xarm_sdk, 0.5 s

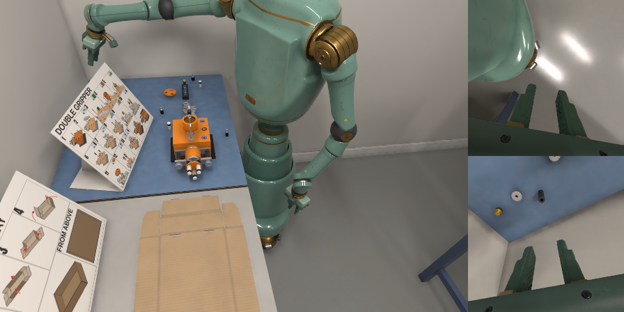R 550 -585 1007, 27 -26 -93, 71 70 1, 32. L 74 282 483, 0 0 -100, 2 100 0, 30. Base. Camera 815 705 1638, -45 -54 -71, -79 62 3
right.set_servo_cartesian([549.7, -585.4, 1007.0, 179.4, 22.1, 134.6])
right.set_gripper_position(245)
left.set_servo_cartesian([73.5, 282.3, 482.9, 179.9, -0.1, 179.1])
left.set_gripper_position(228)
base.move(0.0, 0.0, 0.0)

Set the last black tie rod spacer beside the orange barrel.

right.set_servo_cartesian([551.2, -583.5, 900.0, 179.4, 22.3, 135.1])
left.set_servo_cartesian([73.6, 282.3, 482.8, 179.9, -0.1, 179.1])
